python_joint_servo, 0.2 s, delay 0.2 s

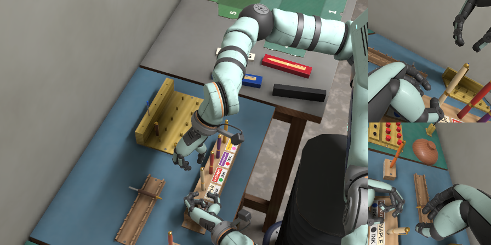R joints 111 21 -71 86 106 -93 84, 458 145 1028, -14 -10 -98, 81 57 -17, 17, tips 13 25 105, 18 54 105, 3 54 106. L joints 10 70 -27 132 5 -13 143, 428 160 927, 17 -96 -23, -98 -18 2, 9, tips 15 -24 91, 14 -55 92, 5 -37 62. Torso joints 205. Base. Camera 319 777 1999, 15 -60 -78, -97 -24 0
right.servo_j([1.938, 0.362, -1.239, 1.504, 1.858, -1.618, 1.464])
right.gripper.move(0.017)
right.move_thumb(0.013, 0.025, 0.105)
right.move_index(0.018, 0.054, 0.105)
right.move_middle(0.003, 0.054, 0.106)
left.servo_j([0.168, 1.226, -0.463, 2.307, 0.089, -0.223, 2.487])
left.gripper.move(0.009)
left.move_thumb(0.015, -0.024, 0.091)
left.move_index(0.014, -0.055, 0.092)
left.move_middle(0.005, -0.037, 0.062)
torso.move(0.205)
base.move(0.000, 0.000, 0.000)

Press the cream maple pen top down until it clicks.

right.servo_j([1.908, 0.354, -1.264, 1.542, 1.809, -1.593, 1.495])
right.move_thumb(0.012, 0.025, 0.105)
right.move_index(0.018, 0.053, 0.105)
right.move_middle(0.003, 0.055, 0.106)
